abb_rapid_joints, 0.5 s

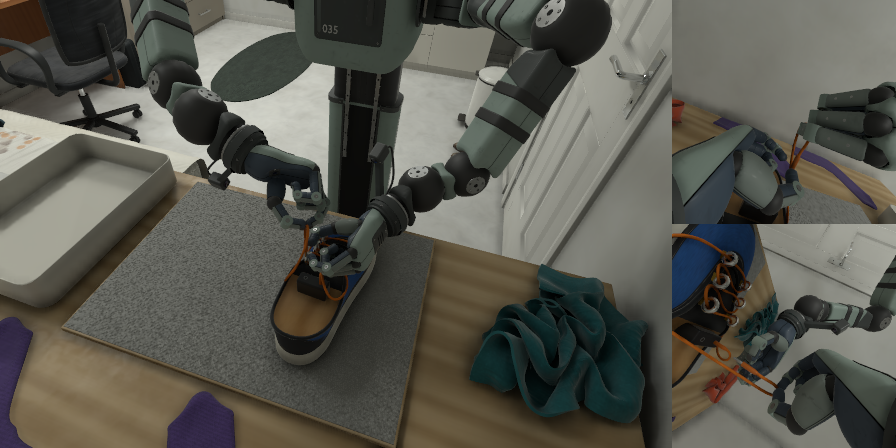R joints 106 12 46 72 -23 -22 -141, 621 98 230, 71 55 -44, -61 80 1, 0, tips 15 32 91, 16 43 92, 5 37 54, -8 35 48. L joints 105 31 24 97 -44 28 4, 615 92 176, 34 -91 -24, -94 -35 -1, 7, tips 15 -26 91, 15 -54 92, 5 -36 62, -8 -34 55. Torso joints 742. Base. Camera 939 224 582, -68 -19 -71, -30 95 3
T_ROB_R: MoveAbsJ [106.1,11.8,45.6,71.8,-23.1,-21.8,-141.5], vmax, fine, tool0;
T_ROB_R: g_MoveTo 0.0;
T_ROB_R: Set_thumb [14.8,32.1,91.2];
T_ROB_R: Set_index [15.8,43.3,92.4];
T_ROB_R: Set_middle [5.4,37.0,54.1];
T_ROB_R: Set_ring [-8.1,35.1,48.2];
T_ROB_L: MoveAbsJ [104.6,31.2,23.7,97.0,-43.6,27.8,4.1], vmax, fine, tool0;
T_ROB_L: g_MoveTo 6.7;
T_ROB_L: Set_thumb [15.0,-25.7,91.1];
T_ROB_L: Set_index [14.6,-53.5,91.8];
T_ROB_L: Set_middle [5.4,-36.4,62.1];
T_ROB_L: Set_ring [-8.1,-33.7,55.2];
Set_torso [741.6];
Set_base [0.0,0.0,0.0];

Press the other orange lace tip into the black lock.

T_ROB_R: Set_thumb [14.6,38.2,88.1];
T_ROB_R: Set_index [16.7,37.5,89.1];
T_ROB_R: Set_middle [5.3,37.0,54.5];
T_ROB_R: Set_ring [-8.1,34.6,48.6];
T_ROB_L: MoveAbsJ [104.3,30.4,24.4,96.5,-42.8,28.3,4.7], vmax, fine, tool0;
T_ROB_L: g_MoveTo 6.2;
T_ROB_L: Set_thumb [14.9,-25.6,91.1];
T_ROB_L: Set_index [15.4,-53.9,91.7];
T_ROB_L: Set_middle [5.4,-36.4,62.3];
T_ROB_L: Set_ring [-8.1,-33.7,54.9];
Set_base [0.0,-0.1,0.0];
